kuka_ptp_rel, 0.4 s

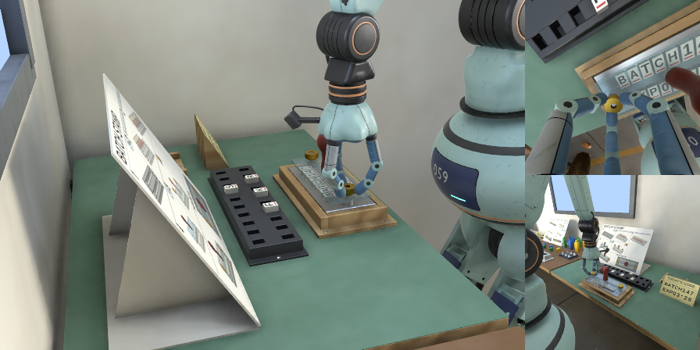R joints -12 19 134 -5 20 167, 323 73 887, 1 0 -100, -87 -49 -1, 21, tips 0 -17 146, 16 10 147, -17 9 146. Torso joints 283. Base. Camera 741 941 1307, -27 -88 -38, -95 32 -5

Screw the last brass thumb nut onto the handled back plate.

PTP_REL {A1 -0.12, A2 -0.05, A3 0.03, A4 0.51, A5 0.10, A6 -41.32}
GRIP(31.2)
SET_thumb({thumb_x 0.0, thumb_y -12.7, thumb_z 3.1})
SET_index({index_x 15.2, index_y 7.1, index_z 5.2})
SET_middle({middle_x -14.0, middle_y 9.2, middle_z 4.8})
